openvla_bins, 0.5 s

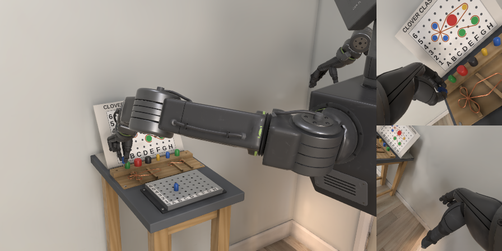R 476 -132 1329, -1 94 35, -67 -26 69, 81, tips 13 -10 103, 18 89 104, 3 90 105, -11 90 102, -24 88 86. L -202 103 1203, -2 93 36, 53 32 -79, 6, tips 12 -28 104, 21 -46 105, 5 -48 105, -8 -35 48, -18 -35 43. Base. Camera 1378, 1 -93 -35

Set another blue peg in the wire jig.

128 128 128 128 128 128 255 128 128 128 128 128 128 128 128 128 128 128 128 128 128 128 198 146 83 128 128 127 0 128 127 128 128 129 128 128 129 127 128 127 127 128 128 128 128 128 128
